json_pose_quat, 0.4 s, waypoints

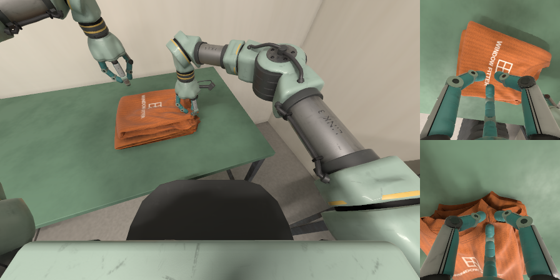R 575 86 869, 4 1 -100, -90 44 -3, 19, tips 0 -18 147, 16 9 146, -16 9 146. L 597 315 999, 17 3 -98, 88 -45 14, 20, tips 0 18 146, 16 -9 146, -16 -9 147. Base. Head 0 52. Camera 102 2 1273, 61 0 -79, 0 -100 0
{"right": {"position": [0.575, 0.086, 0.869], "rotation": [0.019, -0.527, 0.849, -0.006], "gripper": 0.019, "thumb": [0.000, -0.018, 0.147], "index": [0.016, 0.009, 0.146], "middle": [-0.016, 0.009, 0.146]}, "left": {"position": [0.597, 0.315, 0.999], "rotation": [0.033, 0.848, 0.523, 0.081], "gripper": 0.020, "thumb": [0.000, 0.018, 0.146], "index": [0.016, -0.009, 0.146], "middle": [-0.016, -0.009, 0.147]}, "base": [0.000, 0.000, 0.000], "head": [0.000, 0.909]}

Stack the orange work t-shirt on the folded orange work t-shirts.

{"right": {"position": [0.575, 0.085, 0.864], "gripper": 0.020, "index": [0.016, 0.009, 0.147], "middle": [-0.015, 0.009, 0.147]}, "left": {"middle": [-0.015, -0.009, 0.147]}, "head": [-0.003, 0.908]}
